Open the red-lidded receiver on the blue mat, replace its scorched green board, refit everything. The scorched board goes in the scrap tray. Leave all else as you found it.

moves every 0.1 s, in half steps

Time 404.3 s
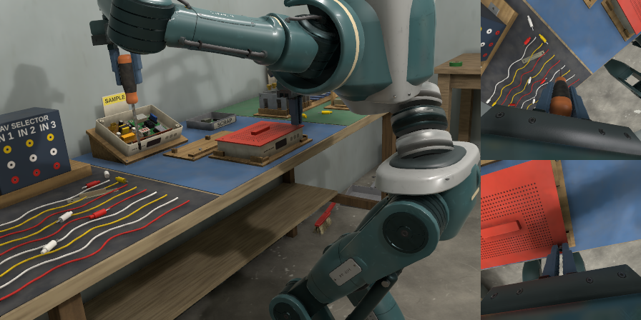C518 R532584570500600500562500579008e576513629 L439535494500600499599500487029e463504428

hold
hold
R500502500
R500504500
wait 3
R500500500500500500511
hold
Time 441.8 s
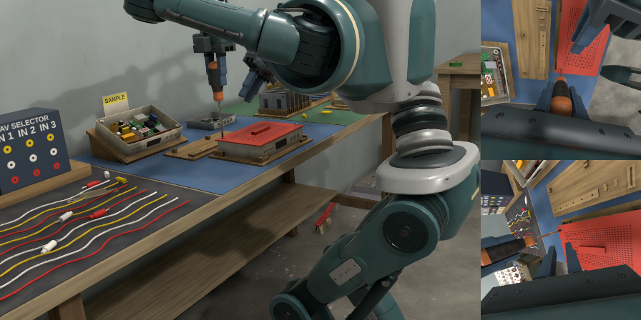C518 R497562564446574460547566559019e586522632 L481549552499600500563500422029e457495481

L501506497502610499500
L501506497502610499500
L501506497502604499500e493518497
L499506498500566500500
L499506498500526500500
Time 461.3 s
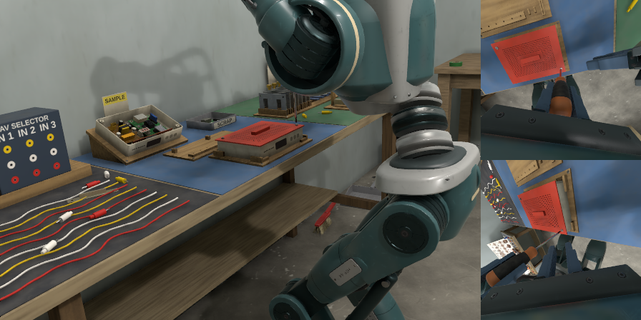C518 R541561589471574439547566559019e632523626 L531547571501600499586500551029e490473512

L499500498500388500500
L499508498500414500500e528472491
L499516498497452499500e519486499
L500514500500520500500
L501506502502582499500
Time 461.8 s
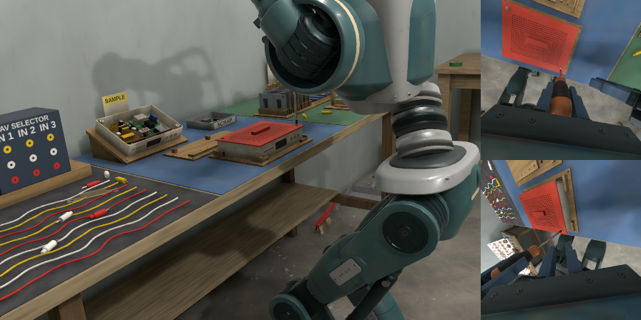C518 R541561589471574439547566559019e632523626 L531549570501600500564499577029e495468510

L501506502502612499500
L501506502502618499500
L503506501502618499500
L503506501502618499500
L502506499502618499500e476536511
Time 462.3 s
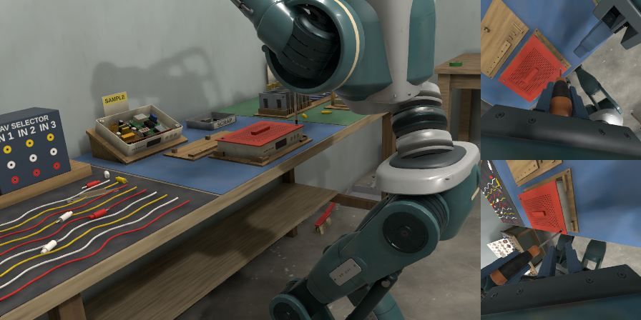C518 R541561589471574439547566559019e632523626 L532549571500600499598500479029e486478514

L502504499501618497500
L502504499502620499500
L501504497502618499500
L501504497501618497500e481534508
L499504498501618497500
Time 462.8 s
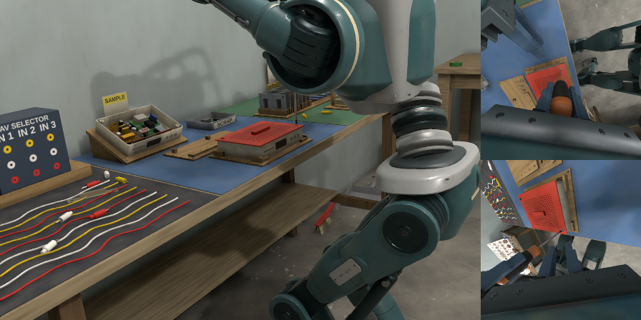C518 R541561589471574439547566559019e632523626 L533549570499600500526500403029e481487517

L501504497502618499500
L498504497502618499500
L498504497501618497500
L496504498501618497500e488530503
L498504497502618499500
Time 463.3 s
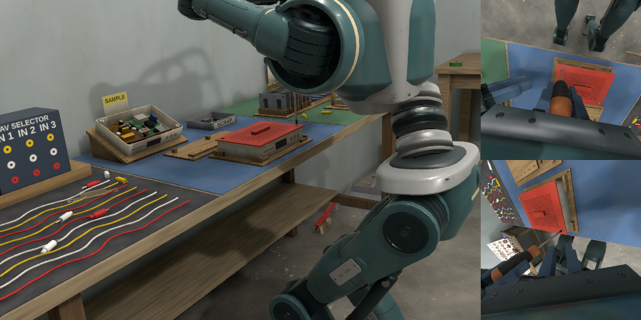C518 R541561589471574439547566559019e632523626 L532549569500600501426501433029e477496518

L496504498500618500500
L497504499500618500500
L496504501500618500500
L496504501502618499500
L496504501502610499500
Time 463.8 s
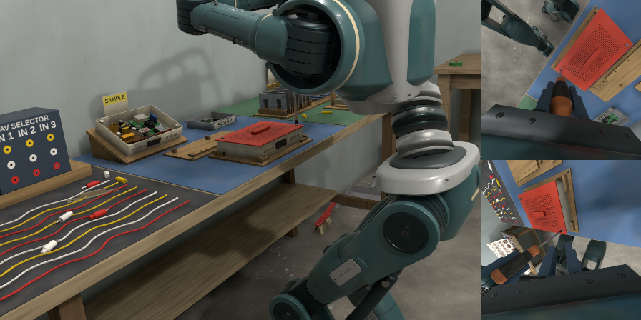C518 R541561589471574439547566559019e632523626 L532549569501600502406501535029e475503519

L497504499500570500500
L498504501500526500500
hold
hold
L500494500498482501500e501488497
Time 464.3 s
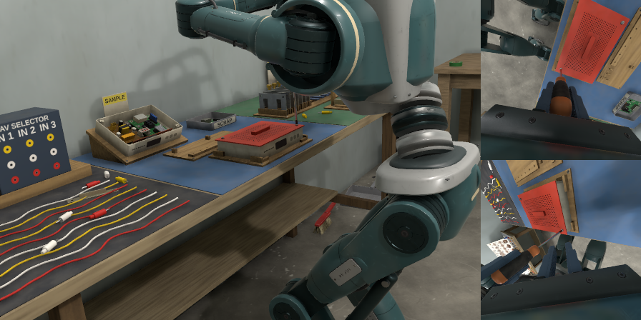C518 R541561589471574439547566559019e632523626 L531549569501600501414501551029e475505520

L500486500498458501500
L502488499498426501500
L502496499498398501500
L503498501498386501500
L503500501500382500500e507468493
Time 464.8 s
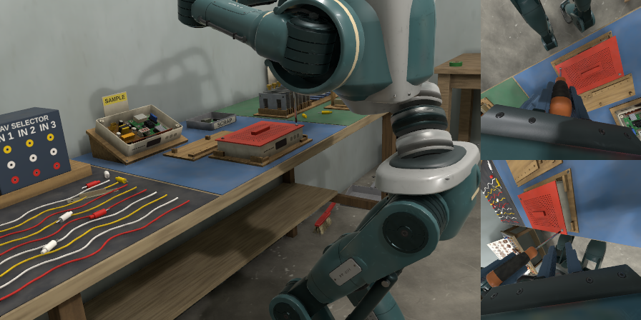C518 R541561589471574439547566559019e632523626 L532547569500600501405500469029e476500519

L503500501500382500500
L501498502497382499500
L502498503497382499500
L502500503498382501500
L501500502498382501500e514464493
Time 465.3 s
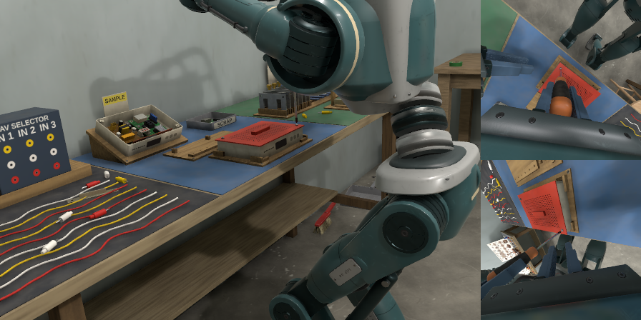C518 R541561589471574439547566559019e632523626 L533547570500600500487500401029e479492517

L499498503498382501500
L499498503498382501500
L499500503498384501500
L497500502498384501500e519464489
L497500502498382501500
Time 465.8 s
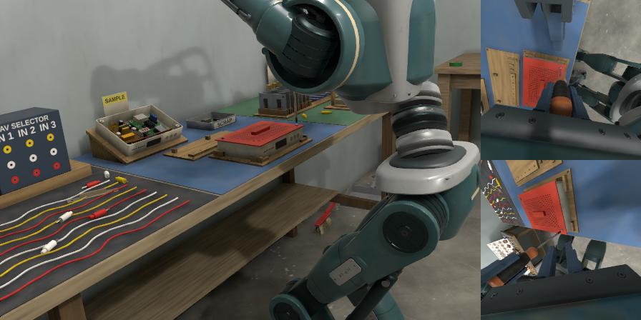C518 R541561589471574439547566559019e632523626 L532547571500600499583499445029e484482515

L498500501498382501500
L498500501498382501500
L497500499498382501500
L497500499498382501500e532460483
L497500499498384501500
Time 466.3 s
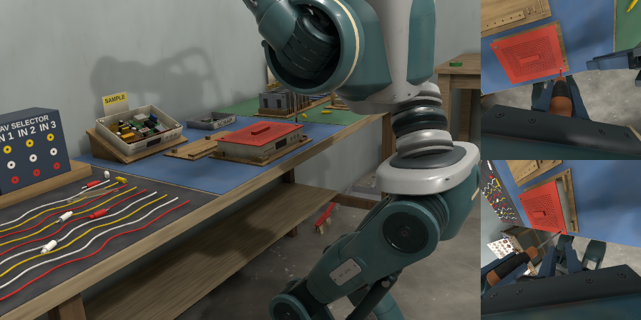C518 R541561589471574439547566559019e632523626 L531547571501600499586499551029e490472512

L497500499498388501500
L498508497498412501500
L499516498498452501500
L500512500500522500500
L501506502502584499500
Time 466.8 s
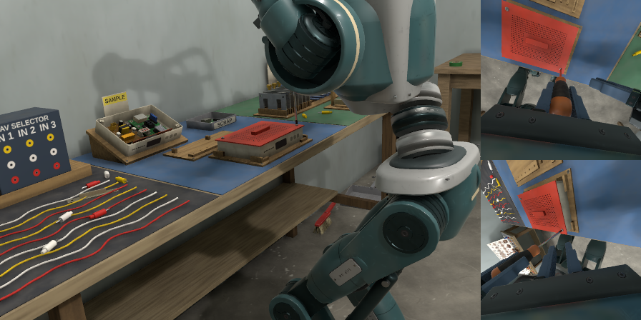C518 R541561589471574439547566559019e632523626 L531549571501600500564499577029e495468510

L503506501502610499500
L503506501502616499500e468536514
L503506501502618499500
L503506501502620499500
L502506499502620499500
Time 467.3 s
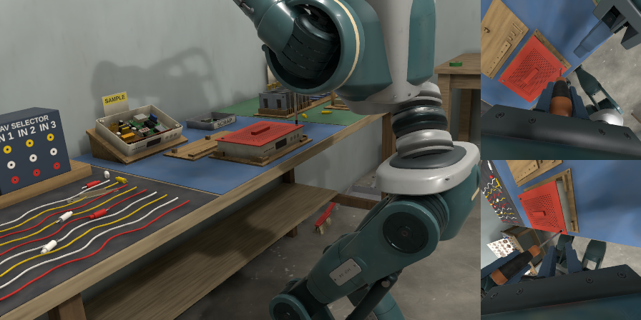C518 R541561589471574439547566559019e632523626 L532549571500600499598500479029e487477514

L502506499501618497500
L501506497502618499500e478536510
L501504497502618499500
L501504497502618499500
L499504498500618500500
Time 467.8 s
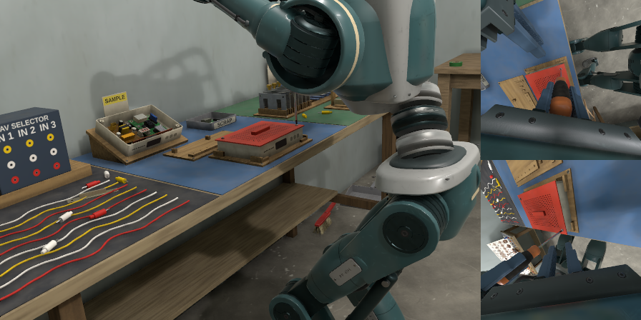C518 R541561589471574439547566559019e632523626 L533549570499600501526501403029e481487516

L499504498500618500500e486532507
L498504497502618499500
L498504497502618499500
L496504498500618500500
L496504498500618500500e489530505
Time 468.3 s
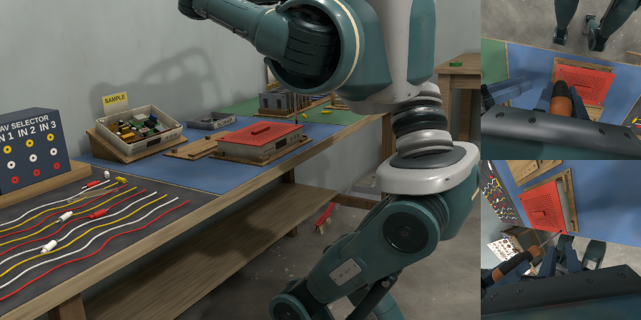C518 R541561589471574439547566559019e632523626 L533549569500600501426501433029e478495518

L496504498502618499500
L496504501502618499500
L496504501500618500500
L496504501500618500500
L496504501502610499500e495522503
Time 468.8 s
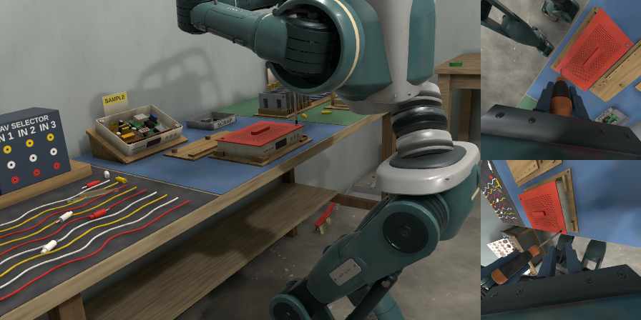C518 R541561589471574439547566559019e632523626 L532549569501600502406500535029e475503519

L498504501500570500500
L498504501500526500500
hold
L500504500500502500500
L500502500500498500500
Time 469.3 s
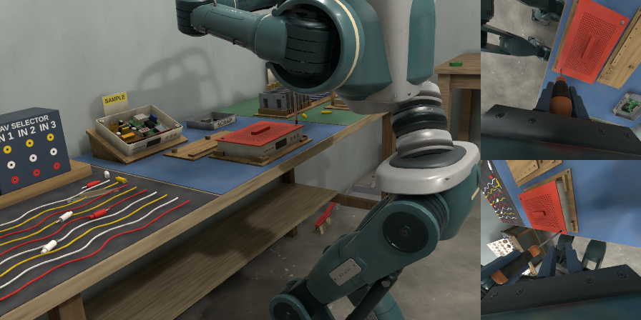C518 R541561589471574439547566559019e632523626 L532549569501600501415500553029e475504519

L500496500500482500500
L499488498500460500500
L500486500498430501500
L503494501498404501500
L503500501497394499500
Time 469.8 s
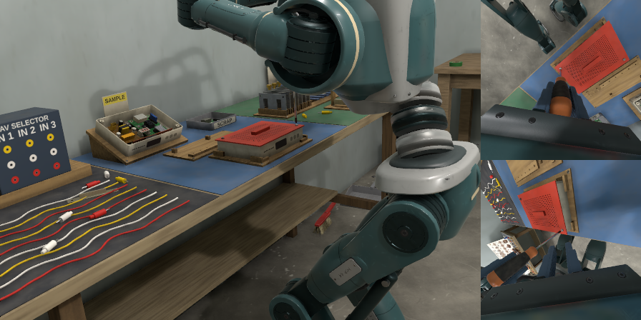C518 R541561589471574439547566559019e632523626 L532547569500600501400500494029e476500519

L503500501499392498500e507470493
L501498502500390500500
L503498501498390501500
L503500501498392501500
L501500502498392501500
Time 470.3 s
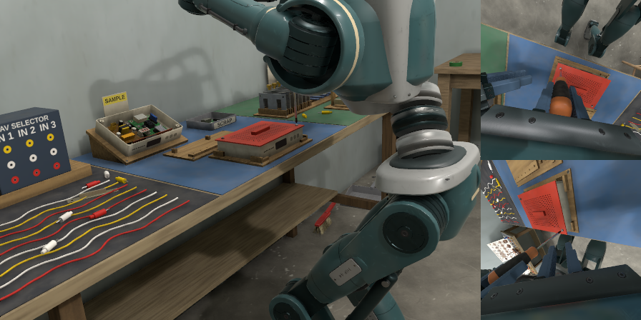C518 R541561589471574439547566559019e632523626 L533547570499600501454500411029e478493517

L499500503497390499500
L501498504500390500500e514468493
L499500503498392501500
L499500503498392501500
L499500503498390501500
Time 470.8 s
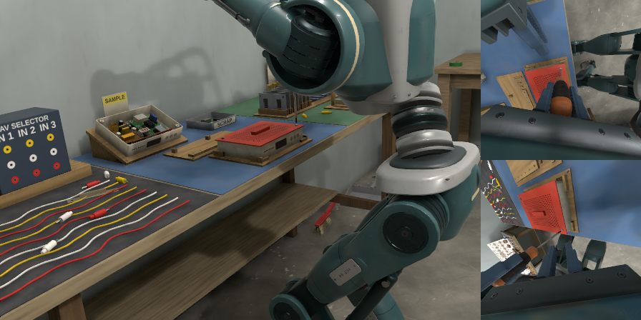C518 R541561589471574439547566559019e632523626 L532547570500600500554500416029e482485516

L498500501498394501500e518466491
L498508501500418500500
L500516500500452500500
L502514499500518500500
L502506499500576500500
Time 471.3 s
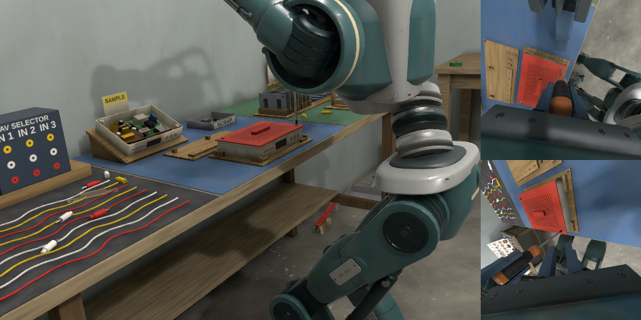C518 R541561589471574439547566559019e632523626 L532549571500600500583500444029e484481515

L501506497502602499500
L501506497502608499500e483530507
L501506497502610499500
L499506498500610500500
L499506498502610499500
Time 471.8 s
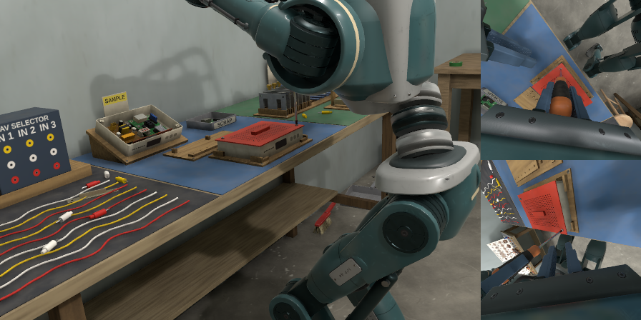C518 R541561589471574439547566559019e632523626 L533549570499600500490500400029e480489517

L498506497502604499500
L499504498500568500500
hold
L500504500500508500500
hold
R500500500502500499503
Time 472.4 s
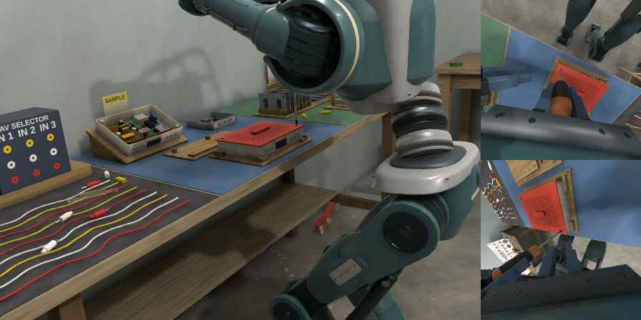C518 R541561589471574439547566559019e632523626 L533549570500600501454501411029e478493518

R496498501503506493500 L500504500500498500500
R490496499506512487506 L500502500500494500500
R483494497509522474500 L500492500500494500500
R478490496513530465506 L496480501499500498500
R475486495515534461500 L480472499503508493500
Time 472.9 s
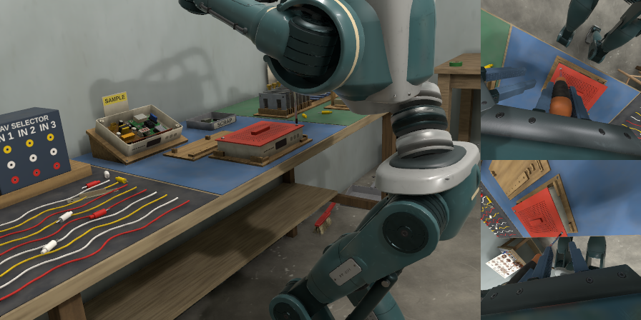C518 R537560588477583449567552554034e624522629 L532547570500600501457500410029e478493517

R475486495517536460506e421474519 L463470498507516488500
R475486495517536457500e416466515 L448474498509522482500e450516454
R475486495517536457506e411464511 L438478501510526479500
R475486495517538457500e411462504 L425480502513530477500
R476484492515538461500 L417484502516532477500
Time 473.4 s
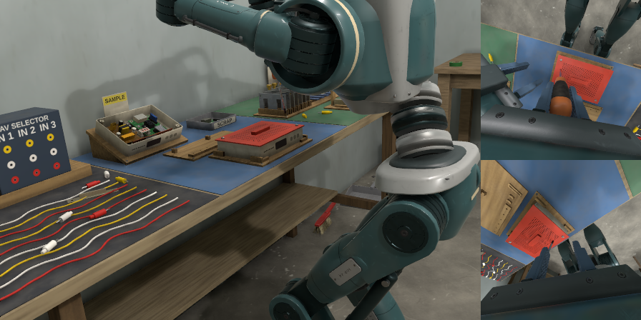C518 R530556587498595468595512530046e601513632 L518540570518598508440517422029e465499505

R469478487501542476500 L415486502519532478500
R461476485487550492500 L416488503521532477500
R457476483481554501500 L418490504522530476500
R455474482478554503500 L423492503523530477500
R455474482476554504500 L427496503524528482500
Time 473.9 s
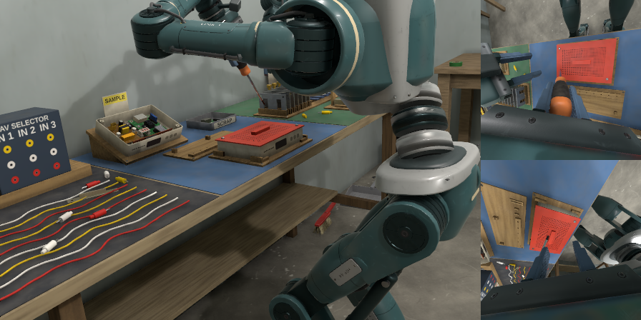C518 R520549582492591460599502484046e594510632 L495537570543589518427546448029e455513491

R454474485477554506500 L437498503523524484500
R454474485479552509500e512494499 L446500502520520487500
R452474486482552512500e516488499 L460500501517516489500
R452474486483554514500e513490498 L478500500510508493500
R452472489484554516500 L494500502
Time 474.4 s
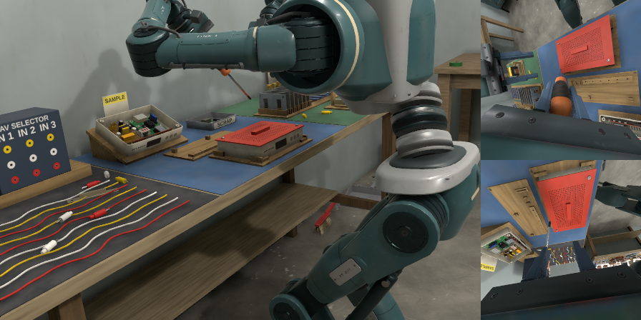C518 R507542578461580454578502437046e597509632 L482537571556579523427561470029e454520488

R453472491485552517500
R456474491488550518500
R462478494490544514500
R469482494491536511500
R478488496491526508500 L500500500
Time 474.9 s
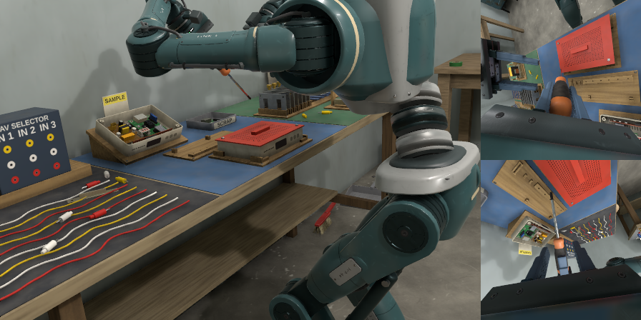C518 R495535576434568469544502410046e597505631 L482537571556579523427561470029e454520488

R486490497494516506500
R494496499498508504500
hold
hold
hold
hold
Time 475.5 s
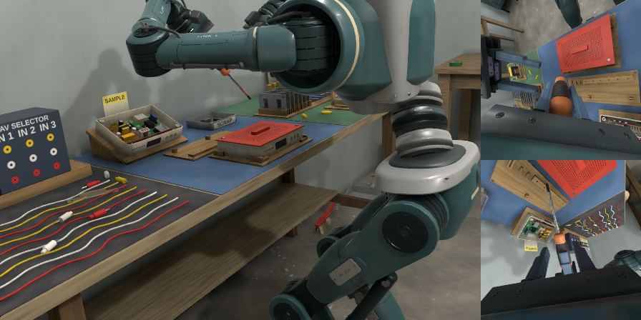C518 R494534576429565473537501407046e596504631 L482537571556579523427561470029e454520488

B500500504
B500500515
B500500530
B500500544
B499501556
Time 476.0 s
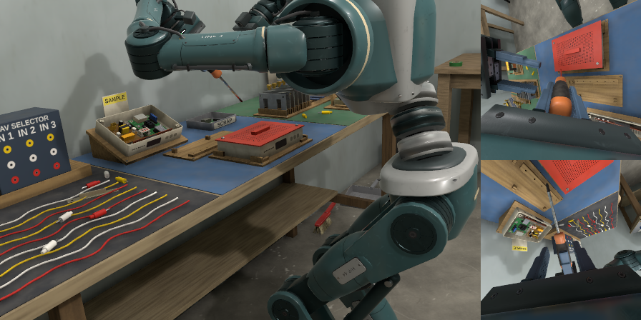C518 R486534567432565465547501411046e585504632 L475537561553579529430561462029e455520478

B499501565
B500500569
B500500569
B500500565
B499500558
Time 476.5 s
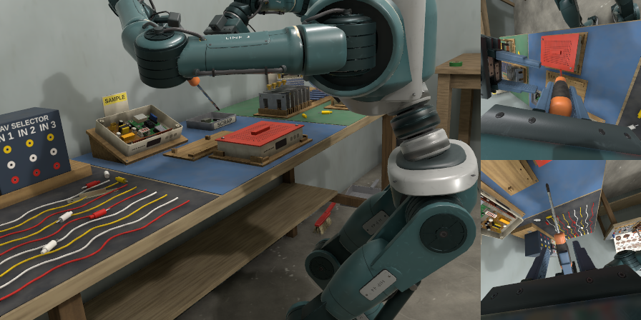C518 R473534542444565449568501426046e552504631 L463537533544579542442561446029e465520448

B499500548
B500500535
B500500519
hold
hold
